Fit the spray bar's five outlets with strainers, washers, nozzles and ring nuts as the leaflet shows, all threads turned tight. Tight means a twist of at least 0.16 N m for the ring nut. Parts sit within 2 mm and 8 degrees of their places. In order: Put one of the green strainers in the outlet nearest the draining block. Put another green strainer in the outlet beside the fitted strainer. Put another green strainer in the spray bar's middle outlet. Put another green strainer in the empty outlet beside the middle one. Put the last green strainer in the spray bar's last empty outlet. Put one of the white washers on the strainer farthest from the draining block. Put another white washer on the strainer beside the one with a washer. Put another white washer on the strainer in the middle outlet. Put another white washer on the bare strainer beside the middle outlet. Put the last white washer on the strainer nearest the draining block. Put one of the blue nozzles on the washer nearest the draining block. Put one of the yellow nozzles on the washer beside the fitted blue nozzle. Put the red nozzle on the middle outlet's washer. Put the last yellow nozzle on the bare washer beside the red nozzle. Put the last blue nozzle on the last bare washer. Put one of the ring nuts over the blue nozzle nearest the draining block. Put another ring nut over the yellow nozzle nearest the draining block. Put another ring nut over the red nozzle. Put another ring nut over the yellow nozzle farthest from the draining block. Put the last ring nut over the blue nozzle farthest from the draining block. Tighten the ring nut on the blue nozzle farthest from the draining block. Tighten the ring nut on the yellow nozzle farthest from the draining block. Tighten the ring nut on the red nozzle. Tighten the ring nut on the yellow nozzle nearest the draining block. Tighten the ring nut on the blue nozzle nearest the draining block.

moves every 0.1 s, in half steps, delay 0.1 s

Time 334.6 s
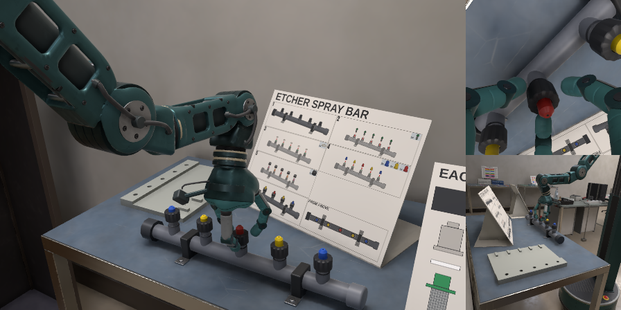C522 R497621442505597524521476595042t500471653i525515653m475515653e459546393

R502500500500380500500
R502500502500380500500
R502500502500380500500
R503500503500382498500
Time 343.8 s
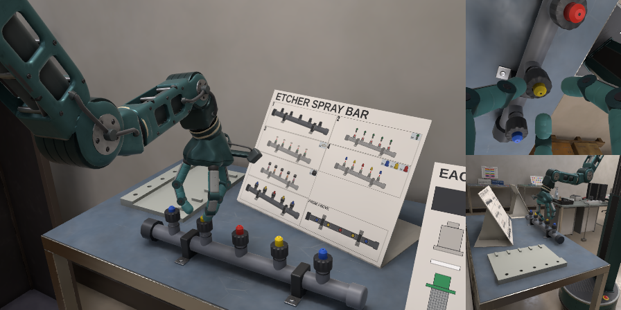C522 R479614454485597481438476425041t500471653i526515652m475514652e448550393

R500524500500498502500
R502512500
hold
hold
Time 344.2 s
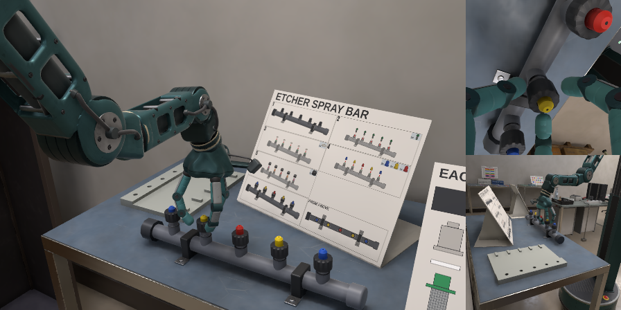C522 R479619454485597480443476422041t500471653i526515652m475514652e449549393

hold
R500500500500502498500t500504500i498499500m501499501
R500500500500512498500t500506500i496498500m503498501
R500500498500552500500t500506500m504498500
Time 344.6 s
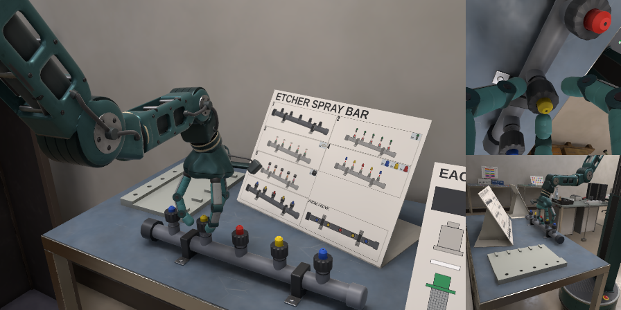C522 R479620454486597481442476422041t500472653i525515652m475514652e449549393

R501500496500594500500t500506500i496498500m505497500
R501500494500616500500t500501499i496498500m505497500
R499500494500620500500i496498500m505497500
R499500494498620500500i496498500m505497500
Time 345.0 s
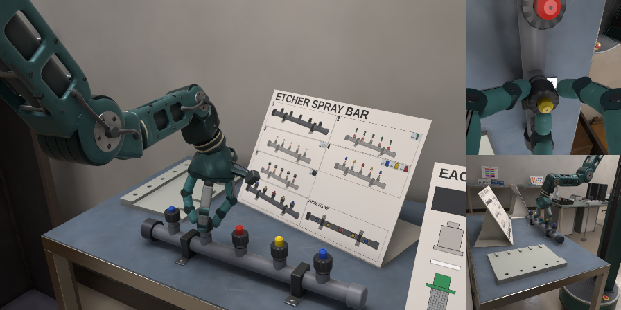C522 R479619454477597492409476467031t500476654i521512652m480511653e448549394

R499500494498620500500i496497500m500500499
R497500497500618498500t500509497i492496496m510494495
R498502498500618498500t500516493i485491491m520488488
R498500498498620500500t500521490i479488486m528484483
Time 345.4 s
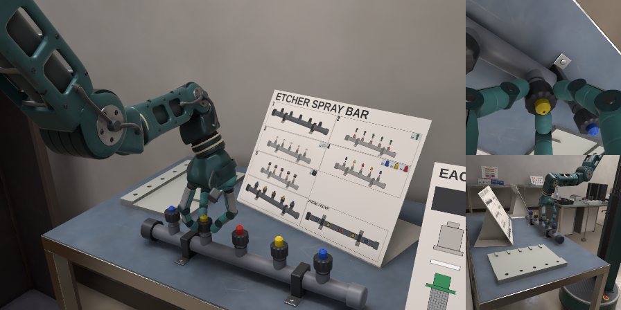C522 R479620453479597513417476550028t500475653i517510652m480511653e449548396

R498500498498620502500
R498498498500620502500i481489488
R498498498500620500500m526485484
R498498498500618502500
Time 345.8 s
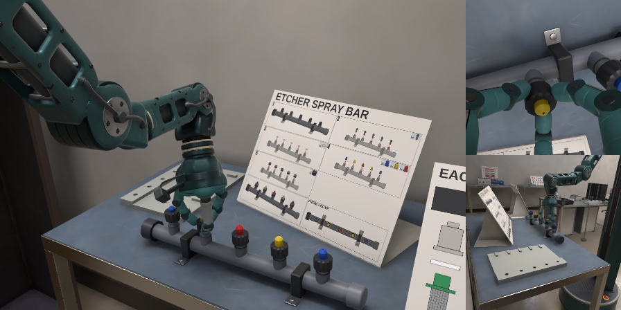C522 R479620454497597524487476596026t500477652i516509651m481511653e450546398

R498498498500618502500
R496498499500620502500
R496498499502620502500
R496498499502620502500
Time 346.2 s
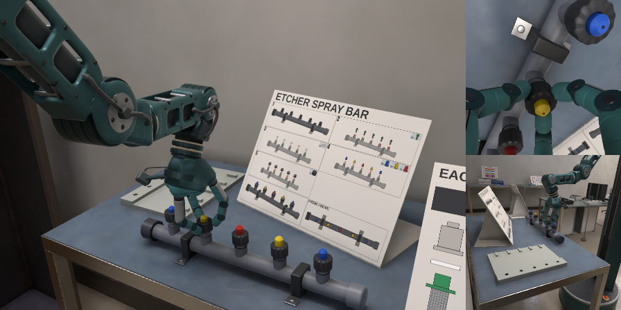C522 R479620454517597517566476571026t500477652i516509651m481511653e452545399

R496498499502620500500
R496498501502622500500
R496498501502622500500i480490488m525484483
R496498501504620499500i480490488m526484483
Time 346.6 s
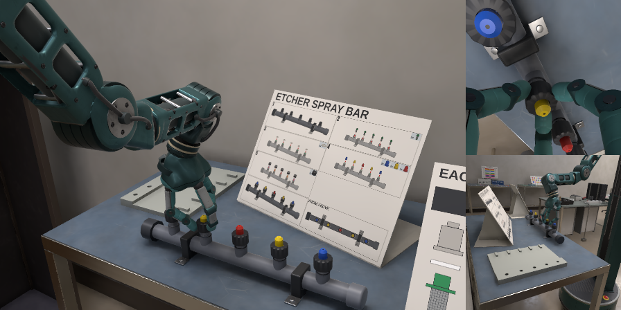C522 R479620454525597497597475494026t500477652i516509651m481511653e452546397

R496498501504620499500i480490488m526483483
R498498500502620500500i480490488m526483483
R498498500502620500500i480490488m525484483
R498500502502620498500i480490488m525484483
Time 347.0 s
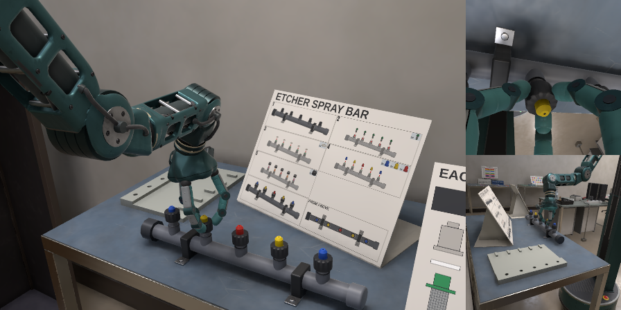C522 R480620454513597479556475421026t500477652i516509651m482511653e451548394

R498498502502614498500i480490488m525483483
R497498503503572497500i480490488m525483483
Ri480490488m525483483
Ri480490488m525483483
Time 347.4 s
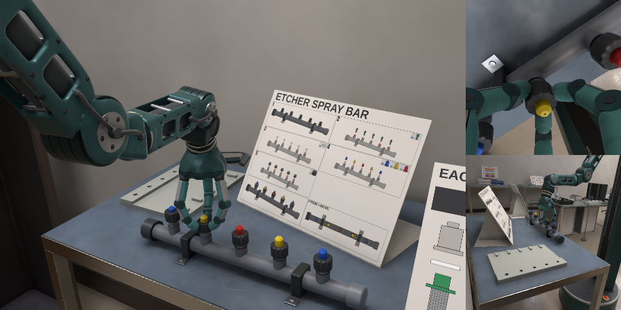C522 R479620453496597476487475404026t500477652i516509651m482511653e450549393

Ri480490488m525483483
Rt500515494i484493492m519487489
R495498505500498500500t500505498i494497498m507495497
R495498505500488500500t500499500i501500500m499500500
R495498503500448500500t500499500
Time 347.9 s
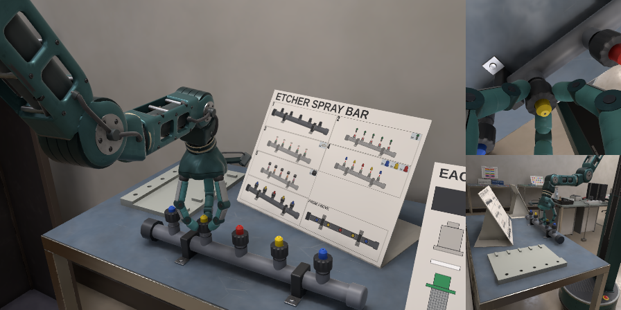C522 R479620453496597476485476404026t500476652i516509651m481511653e449549393

R493500504500404500500t500499500i501500500m499501500
R495500503500382500500t500499500i500500499m498501500
R497498503502380502500t500496500i501501499m496502500
R498498500502382502500t500497500
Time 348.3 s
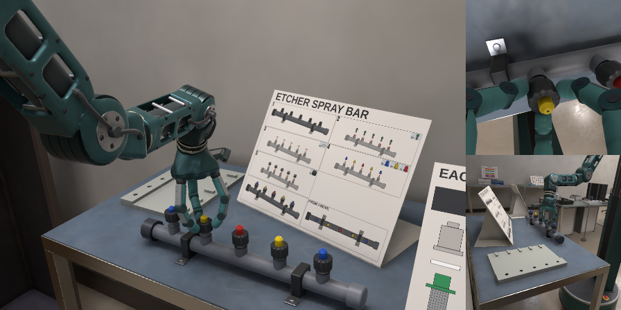C522 R479620453508597476532475408032t500474652i520512653m480511653e450549394

R500500498500382502500t500500499i500500498
R500500498500380500500
R500500498500380500500t500501500
R500498498498380500500
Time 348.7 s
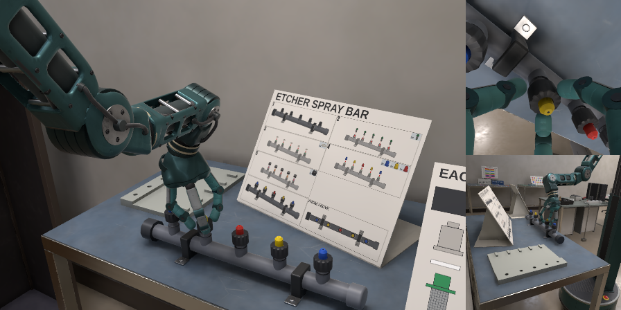C522 R479620453524597494594475477036t500472652i522512651m477513653e451547395

R502498498498382500500i500500501m499500500
R502500498498382500500i502501501m498501500
R502500498498382502500t500499500i503502501
R502500500500380502500
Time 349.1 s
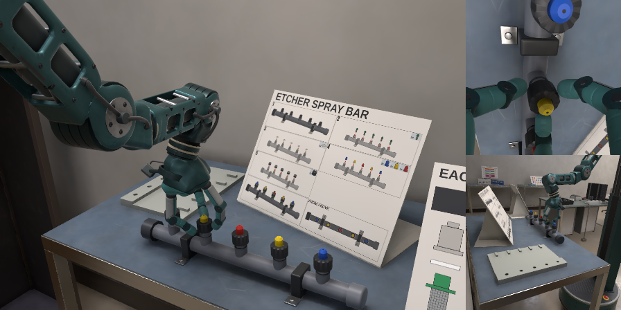C522 R479620453520597515577475559037t500472652i522513651m476514653e452546398

R502500500500380500500i502501501
R500500498500380498500
R500500500500380500500
R502500500498382500500
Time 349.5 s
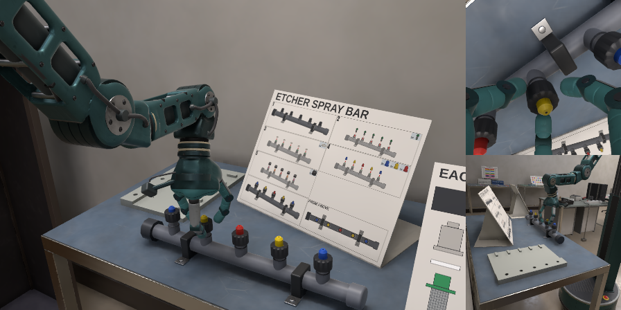C522 R479620454501597525503475597041t500471652i525514652m475514653e451545398

R504498501500380500500
R502500502500380500500
R502502502500380498500
R500500502500382498500
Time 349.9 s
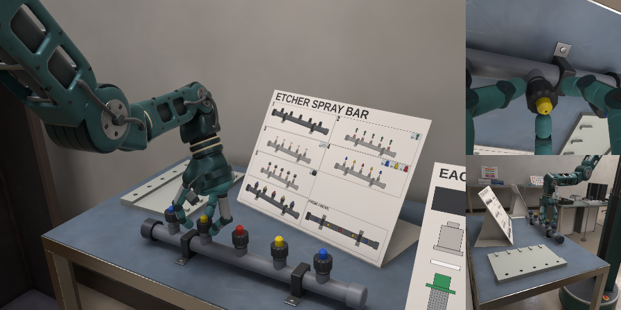C522 R479620454481597516427475563041t500471652i525514653m475514653e450546397

R500500502500382500500
R499500504502382500500
R498500502502380500500
R498500502500380500500
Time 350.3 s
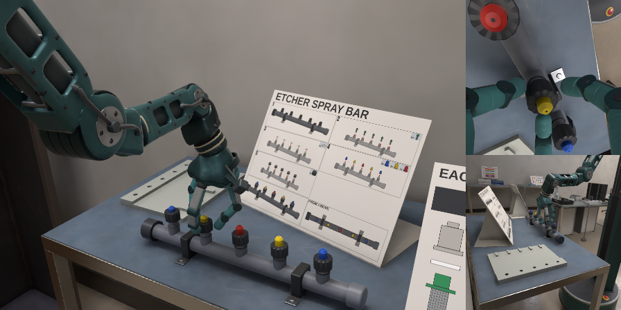C522 R479620454476597498403475494041t500471652i525514653m475514653e449548395

R500500502500390500500
R502500502502430500500
hold
hold
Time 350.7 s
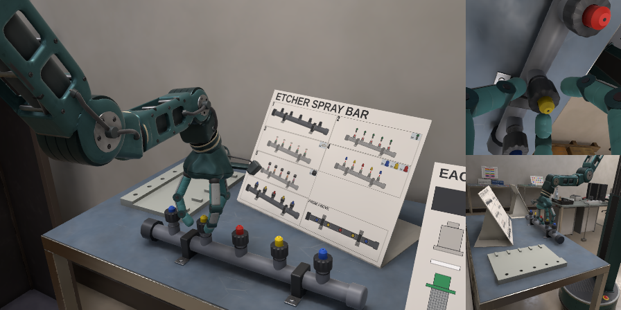C522 R479620454486597481441476423041t500471652i525514653m475514653e449549393

hold
hold
Rt500502501i497499500m503498500
R500500498500512500500t500504501i496497500m505497500
R499500496498552500500t500505500i496497500m505497500
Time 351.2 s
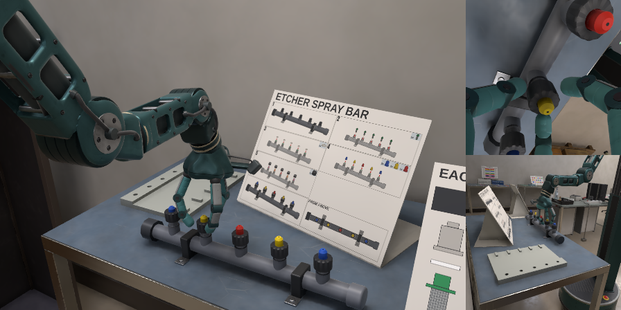C522 R479620454486597481442476422040t500472652i525514653m476514653e449549393

R499500496498594500500t500506500i495497500m505497500
R502500498500616500500t500501500i495497500m505497500
R501500496500620500500t500501499i495497500m505497500
R499500494500620500500t500506498i495497498m505497498
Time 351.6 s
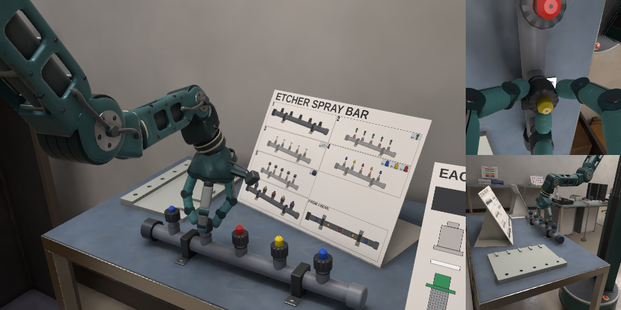C522 R479620454478597489413476457030t500475653i520512653m481511653e449549394

R499500494500618498500t500515494i487493493m514492492
R499500496498618498500t500522490i480489487m523486485
R497500497498620500500t500523490i479488487m526484483
R497500497500620500500t500522490
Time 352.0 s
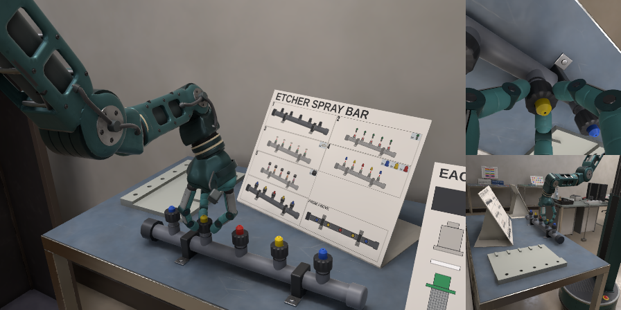C522 R479620454480597513417476550026t500476653i517510652m481511653e449547396

R497500497500620500500t500521490
R495498497500620502500m525485484
R496498499500620502500
R496500499500618502500
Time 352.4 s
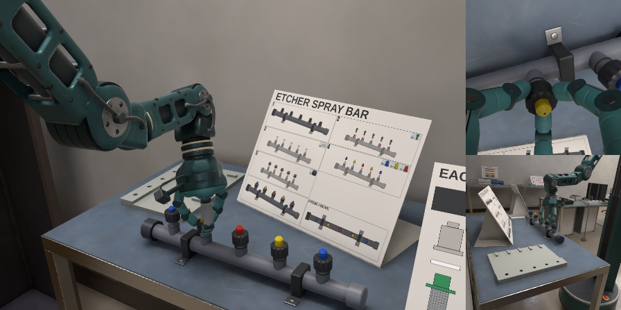C522 R479620454498597525487475596026t500477652i516509652m481511653e450546398

R496498499500620502500m525484484
R496498499500620502500m525484484
R494500501502620502500m525484483
R494500501502620502500m525484483
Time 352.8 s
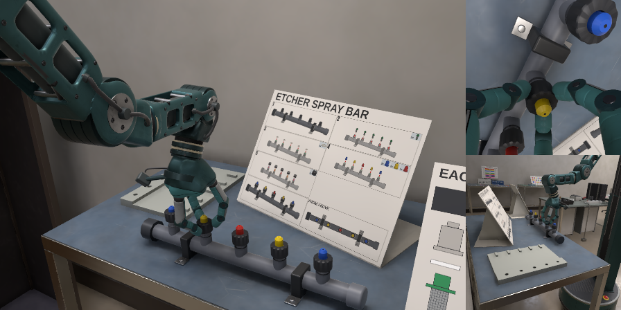C522 R479620454518597517566476571026t500477652i517510652m482511653e452545399

R496498501502620502500m525484484
R496498501502618500500m525483483
R497500503504620499500m525483483
R497500503504622499500m525483483
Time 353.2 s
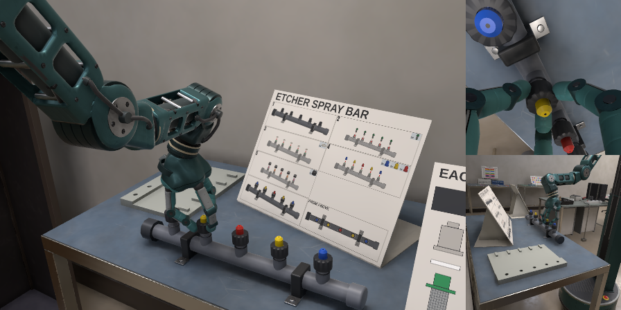C522 R479620454525597497597475494026t500477652i517510652m482511653e452546397

R498498502504620499500m525483483
R498500502502620500500m525483483
R498500502502620498500m525483483
R500498502502620498500m525483483
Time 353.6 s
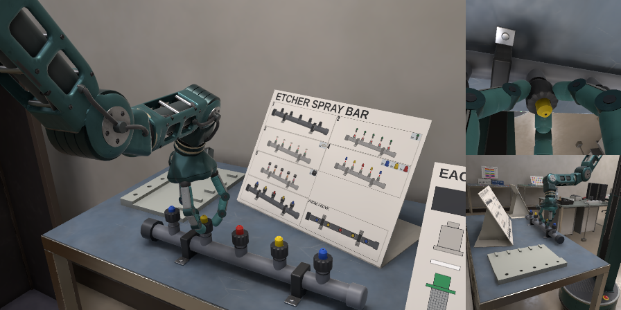C522 R479620454513597479555475420026t500477652i517510652m482510653e451548394

R500498502502612498500m525483483
R498498502502572498500m524483483
Rm524483483
R497498503502504498500t499521491m524482483
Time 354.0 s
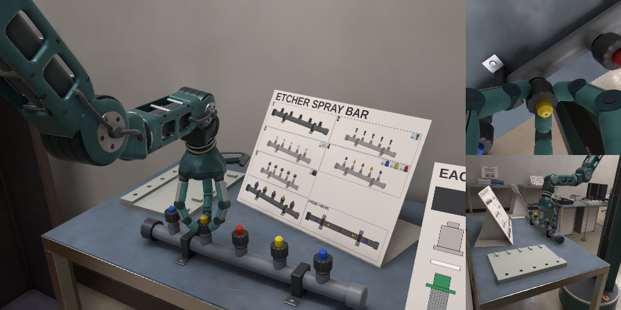C522 R479620454496597475487475404026t500477652i517510652m482510653e450549393

Rm524482483
Rt500516493i484491491m519486488
R497498505500498500500t500506498i494497498m507495497
R497498503500488500500t500499500i501500500m499500500
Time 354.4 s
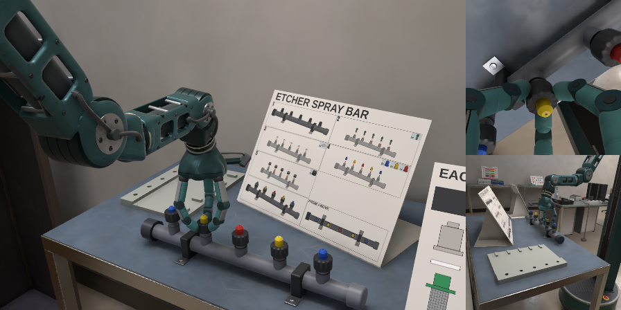C522 R479620454496597476485476404026t500476652i517510652m482510653e449549393

R497498503500446500500t500499500m499501500
R495500503500404500500t500499499i501501499m499501499
R497500503502384500500t500499499i501500499m498501500
R496498501502380500500t500495500i504502499m494503500
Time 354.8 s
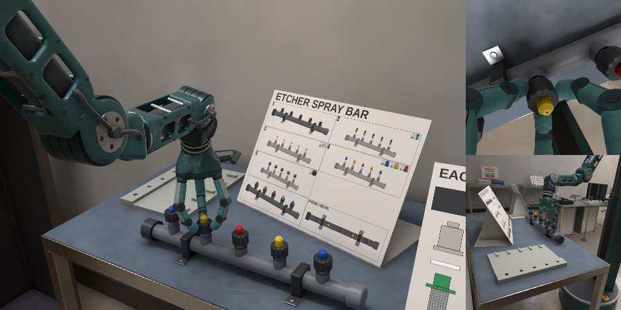C522 R479620454505597475521475405031t500474653i520512653m481511653e450549393

R498498500500380502500t500496500i504503499
R498500500500380502500t500499500i504503500
R502500498500382502500i502501501
R501500496500382500500
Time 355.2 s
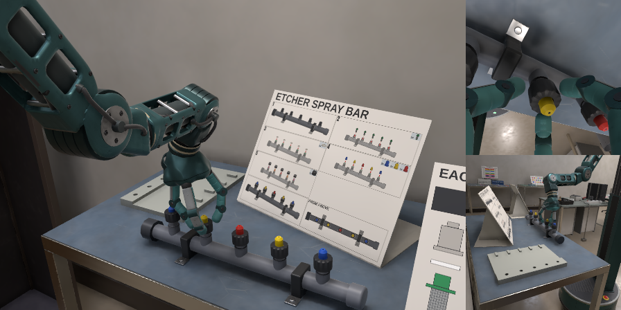C522 R478620454522597489587475457041t500470652i525514652m476514653e451547395

R502498498500382500500
R500500498498380500500
R502500498498380500500
R500500498498382500500
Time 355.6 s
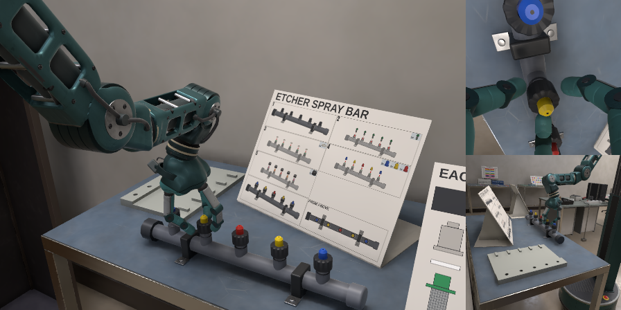C522 R479620453523597511588475540041t500471652i525515653m475514653e452546397

R502500500500382500500
R502500500500380500500
R502500500498380500500
R502500500498380500500
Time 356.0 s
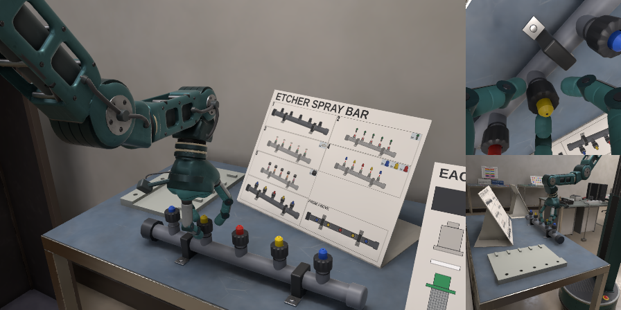C522 R479620453506597524524475594041t500471652i525515653m475514653e452545398

R502498502500380500500
R502500502500382500500
R502500502500382500500
R500500502500382500500
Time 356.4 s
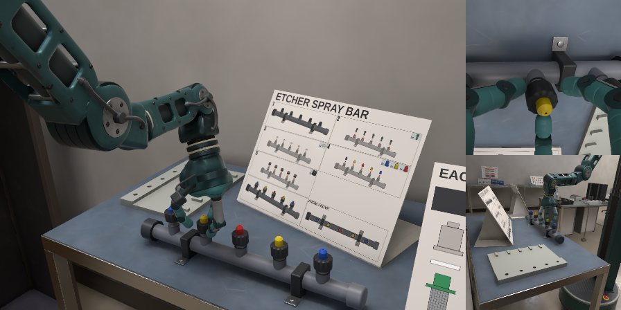C522 R479620454485597520442475578041t500471652i525515653m475514653e450546398

R500500502500380500500
R500500502502380500500
R500500502502382500500
R500500502502382500500
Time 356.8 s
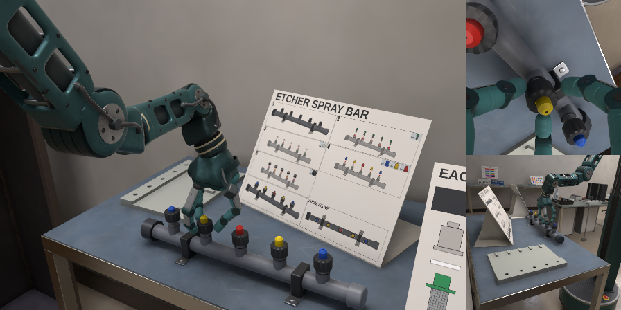C522 R479620454475597503404475515041t500471652i525515653m475514653e449548396

R498500502502380500500
R498500502502388500500
R500500500500430498500
R502500500
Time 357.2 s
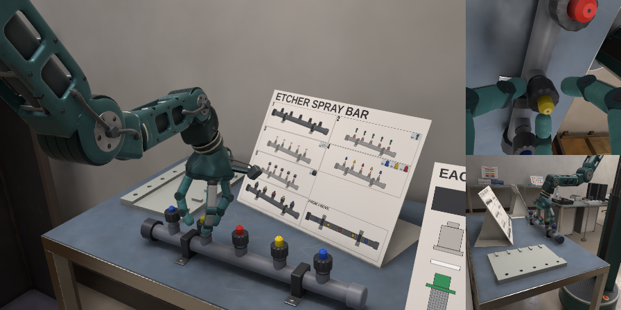C522 R479620454483597482434475429041t500471652i525515653m475514653e449549393

hold
R500500500502500502500
hold
R500500498500500500500
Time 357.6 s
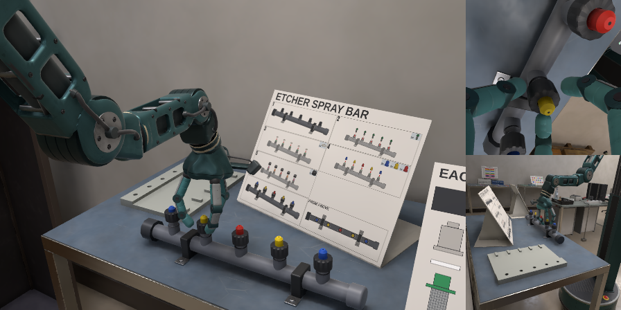C522 R479620454486597481443476422041t500471652i525515653m475514653e449549393

Rt500502500i497498500m503498500
R500500500500502500500t500504500i495497500m505497500
R502500500500512500500t500504501i495497500
R502500498498552500500t500504501i495497500m505497500
